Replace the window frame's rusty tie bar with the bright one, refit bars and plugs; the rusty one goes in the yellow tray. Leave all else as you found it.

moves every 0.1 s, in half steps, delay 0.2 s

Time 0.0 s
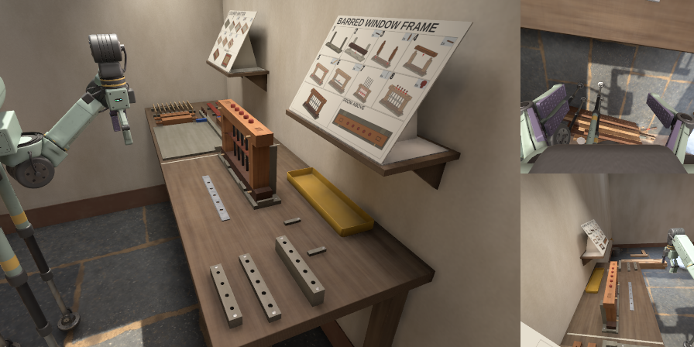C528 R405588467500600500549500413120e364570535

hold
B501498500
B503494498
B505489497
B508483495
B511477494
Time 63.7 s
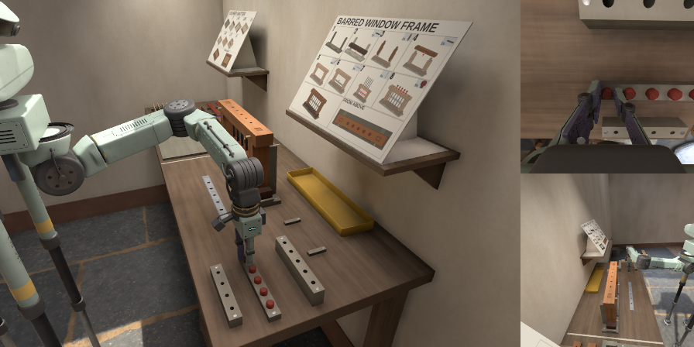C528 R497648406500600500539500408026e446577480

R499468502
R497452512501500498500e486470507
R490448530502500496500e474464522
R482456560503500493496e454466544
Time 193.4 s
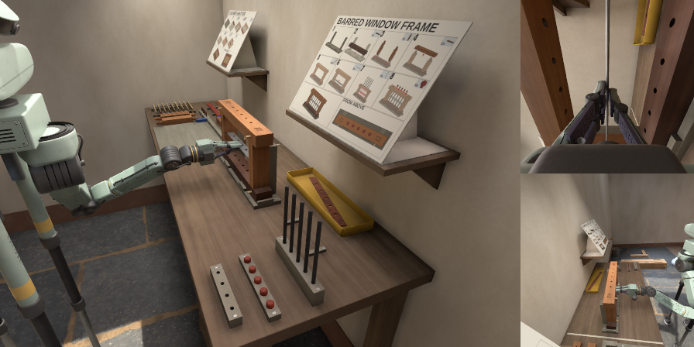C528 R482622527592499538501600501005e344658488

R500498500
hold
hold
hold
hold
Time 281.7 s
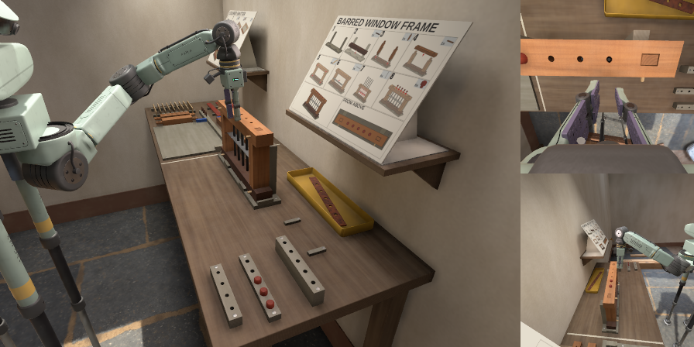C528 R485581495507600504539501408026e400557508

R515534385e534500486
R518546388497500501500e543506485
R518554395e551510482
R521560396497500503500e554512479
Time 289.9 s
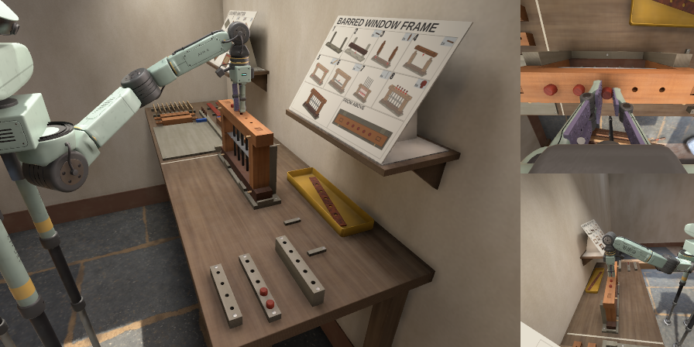C528 R488584529500600500539500408017e409560505

R500508500
hold
R500500500
hold
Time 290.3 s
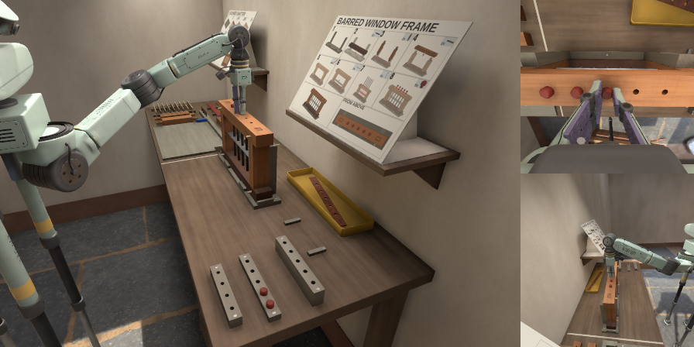C528 R488586529500600500539500408017e408561506

R500500500500500500510
R500500500500500500509
hold
hold
hold
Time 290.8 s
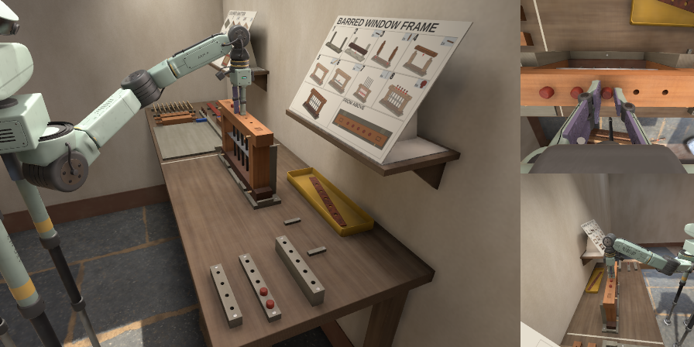C528 R488586529500600500539500408026e408561506

R501488498
R500470496
R498466478
R498478452501500498500e483484499
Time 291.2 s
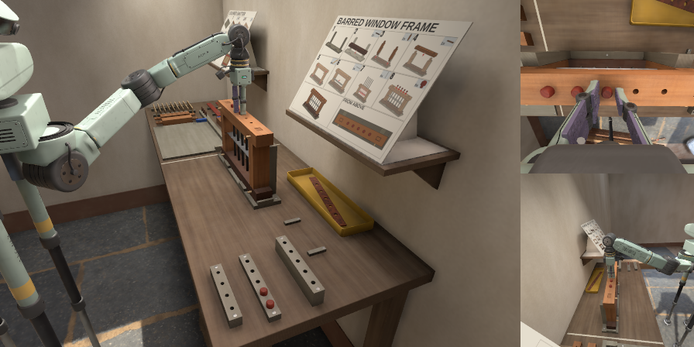C528 R488583529500600500539500408026e409560505

R497492423502500496500e468488509
R496500401502500494500
R495504387503500493500
R495506381502500494500
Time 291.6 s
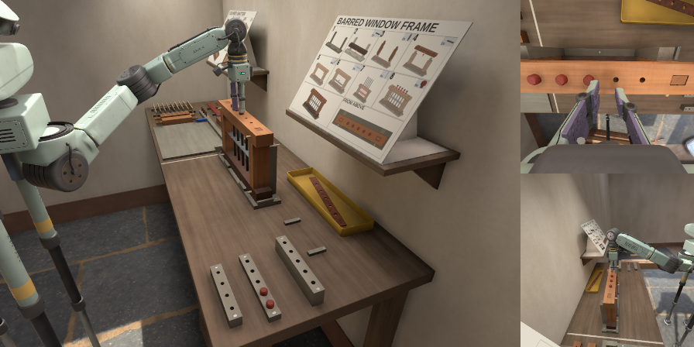C528 R487580515503600501539500408026e404558506

R496506379500500494500e488494502
R497508382500500494500e497492497
R500516385e509494493
R506524386e524498490
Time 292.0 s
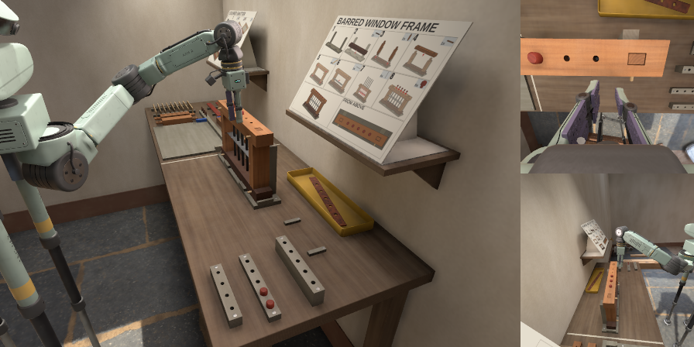C528 R486582490508600504539501408026e401557507

R514536387e536502487
R516544392e543506485
R520552394e551510480
R522554399497500501500e553510476
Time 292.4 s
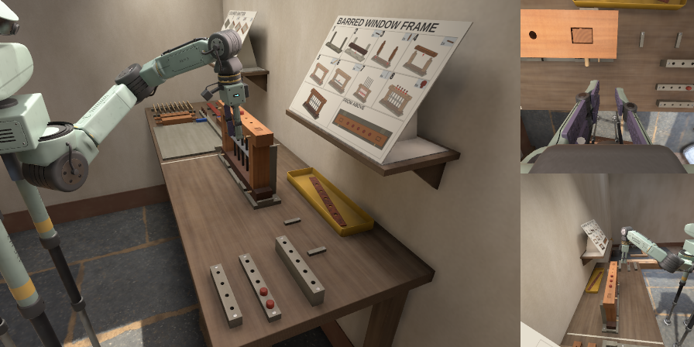C528 R488588467508600504539501408026e408557504

R523556397497500503500e560510471
R523554397e561510467
R523554397497500503500e564512461
R522554399e563514459
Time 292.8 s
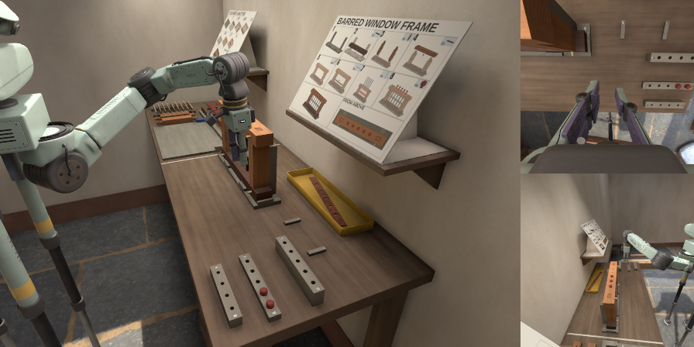C528 R493600446506600503539501408026e420559498

R521554398498502504500e565516453
R521554396e564518449
R522554399497500501500e564520444
R522554399497498501500e561522441
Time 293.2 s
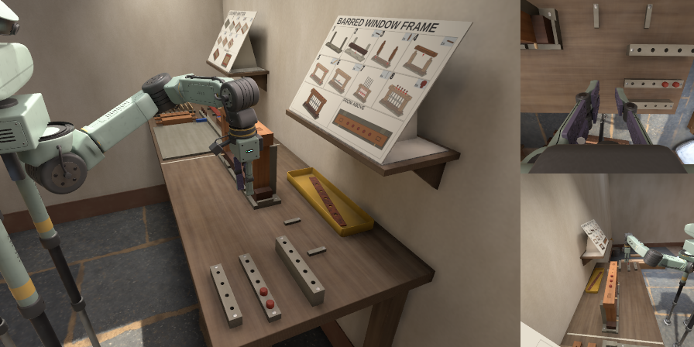C528 R497611425504600503538501408026e433562488

R522552401497500501500e559522436
R522554399497500501500e557526430
R523554397497500501500e555528425
R522554399497500501500e552530422
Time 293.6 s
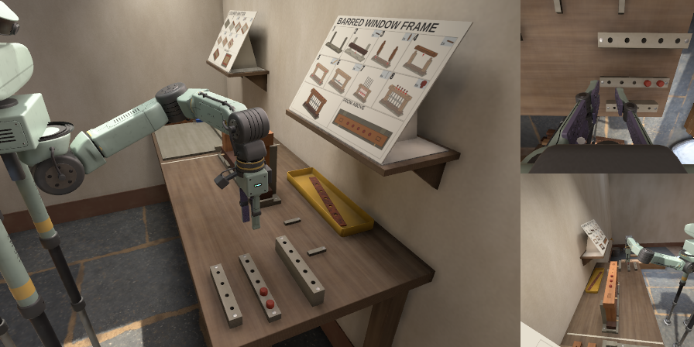C528 R502622404502600502539501408026e446567475

R522558405497500501500e547534424
R521566413497500501500e538534429
R515566437e528536449
R507558466e514530476
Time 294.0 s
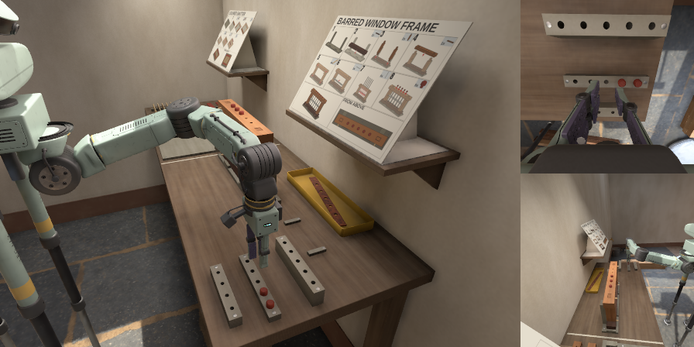C528 R506634384500600500539500408026e456573459

R504538491
R500518500500500500500
hold
hold
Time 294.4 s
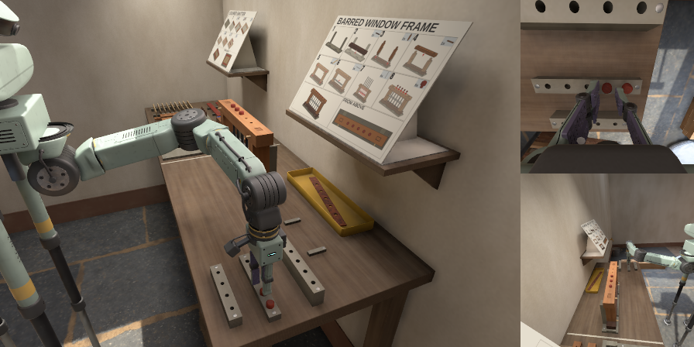C528 R507643379500600500539500408026e458578455

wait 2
R502518501
R502532501500500500485
R500528500
hold
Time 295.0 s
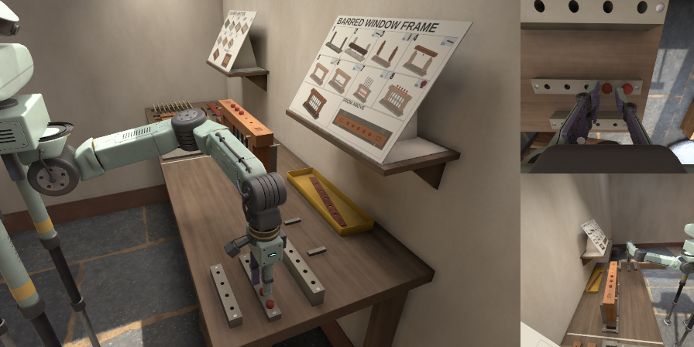C528 R508645380500600500539500408026e458580455

hold
hold
hold
hold
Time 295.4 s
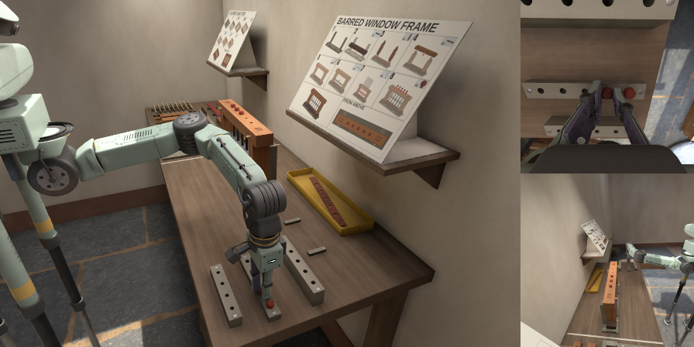C528 R507647379500600500539500408017e458580455

hold
R499478502
R498456504
R497440518
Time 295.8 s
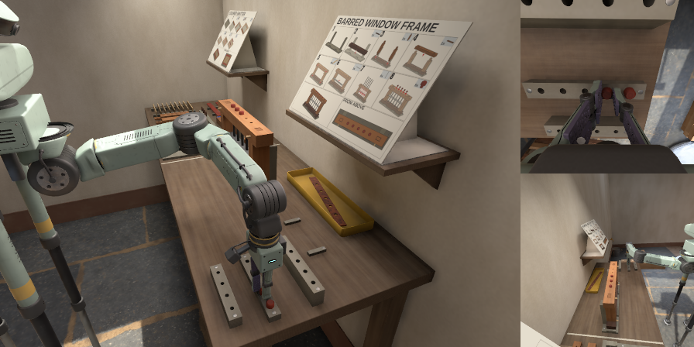C528 R507646380500600500539500408017e458580455

R492438536e481460531
R487438562501500498500
R482438586
R479440597501500498500
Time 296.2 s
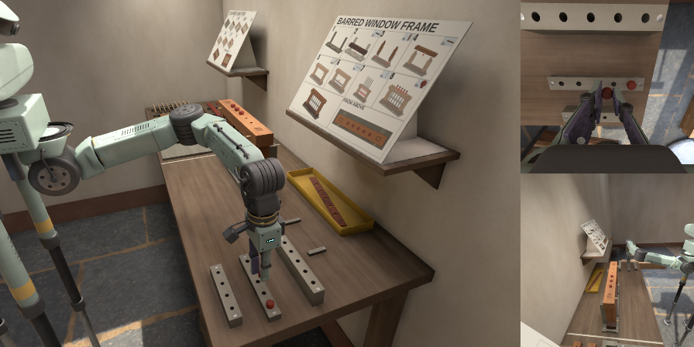C528 R506633387501600500539500408017e455572461

R478440601e446464577
R477442599503500499500
R478442599503500499500
R478442601503500499500
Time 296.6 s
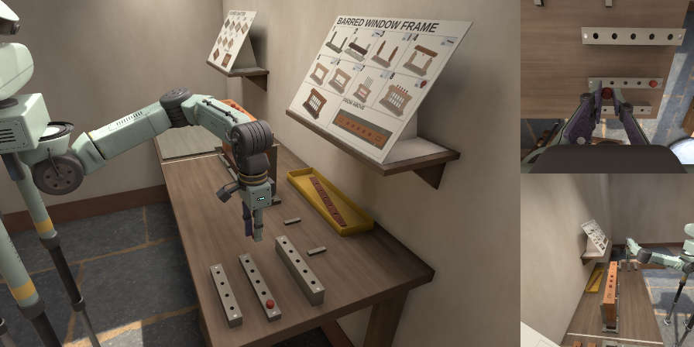C528 R501621407503600501539499408017e444566478

R480442600501500498500e440476557
R478440599503500499500e435474553
R478440601503500499500e437478548
R478442599503500499500e439484544
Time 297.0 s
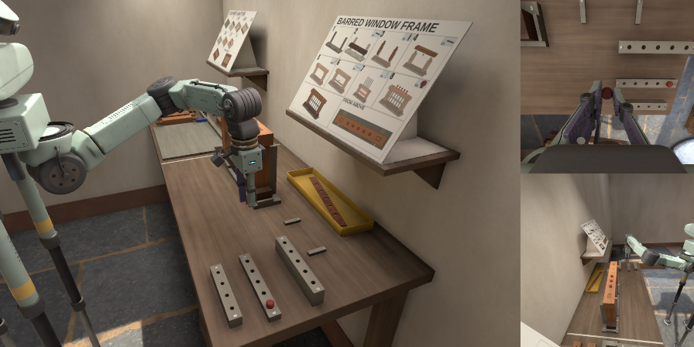C528 R497609428505600502539499408017e431561490

R480442600501500498500e438484539
R478440599501500498500e441484534
R478440601503500497500e442486530
R479442597e446488525
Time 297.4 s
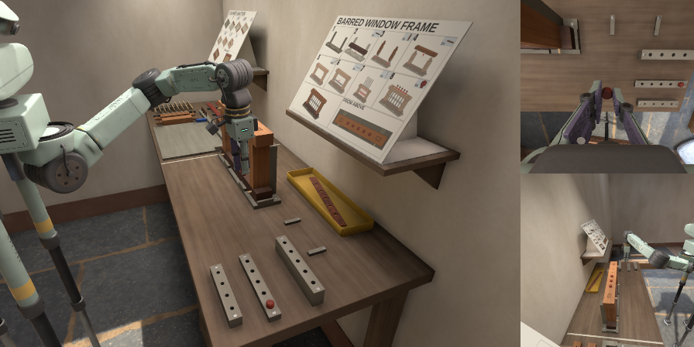C528 R492596448507600502538499408017e418558499

R481442598503500499500e450488521
R482444601e454490518
R483450603501500498500e460492514
R493462605500500500500e472498510
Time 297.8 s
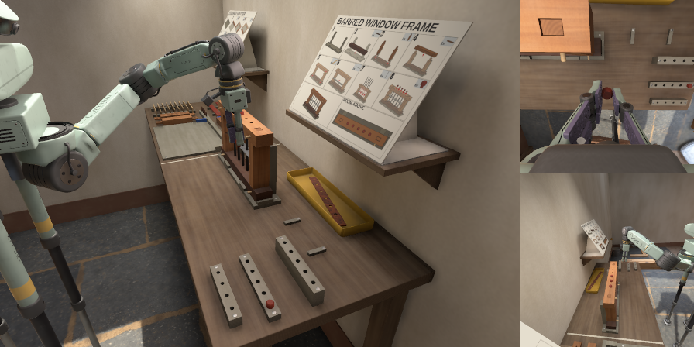C528 R488584469508600503538500408017e407556504

R503472614501500503500e487500505
R512486613500500506500e506502500
R517496615499498508500e519504495
R522502615499498508500e531506489
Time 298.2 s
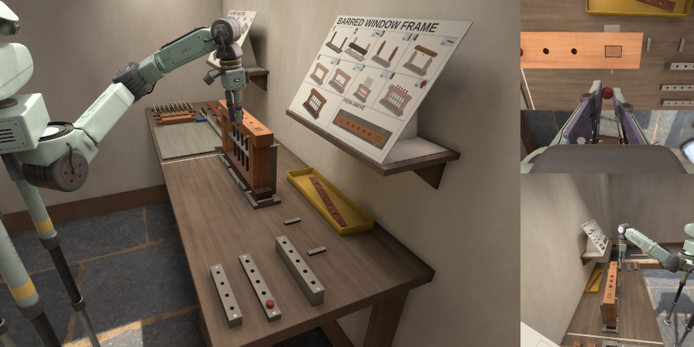C528 R488578492506600502538499408017e404556505

R522504609499500508500e537504483
R517502585500500506500
R513500562
R509502532
